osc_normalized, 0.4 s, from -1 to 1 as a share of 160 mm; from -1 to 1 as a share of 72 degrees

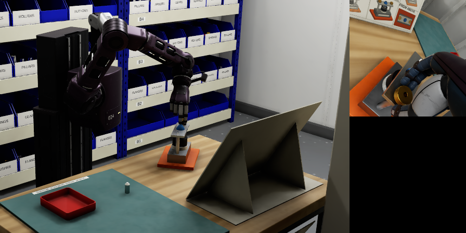R 462 -128 127, 0 0 -100, 35 -94 0, 30, tips 12 18 105, 20 60 105, 5 61 105, -8 34 55, -18 33 50. Base. Camera 1176 -1876 759, -37 87 -31, 91 40 4

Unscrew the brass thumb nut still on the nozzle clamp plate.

[0.000, -0.002, -0.002, 0.001, 0.000, 0.014, 0.54, -0.004, 0.028, 0.001, 0.000, -0.042, 0.000, 0.000, -0.053, 0.001, 0.000, 0.000, 0.000, 0.000, 0.000, 0.000, 0.000, 0.000, 0.000]
